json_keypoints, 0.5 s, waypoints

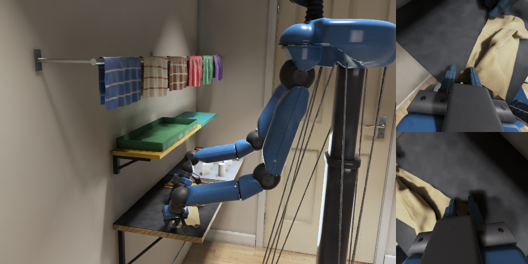R 594 -46 779, 28 42 -86, 83 -56 0, 30. L 536 159 779, 35 -55 -76, -84 -54 0, 32. Base. Camera 106 1441 1468, 24 -95 -22, -97 -25 2
{"right": {"points": [560.8, -96.2, 882.9, 573.7, -32.3, 779.1, 615.0, -60.1, 779.1]}, "left": {"points": [494.5, 225.0, 870.9, 514.6, 145.4, 779.6, 558.1, 173.4, 779.4]}, "base": [0.0, 0.0, 0.000]}

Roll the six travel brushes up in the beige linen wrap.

{"right": {"points": [561.1, -96.1, 882.7, 575.3, -33.0, 779.0, 614.1, -59.2, 778.9]}, "left": {"points": [494.6, 224.8, 871.0, 514.7, 145.4, 779.6, 558.2, 173.3, 779.5]}}
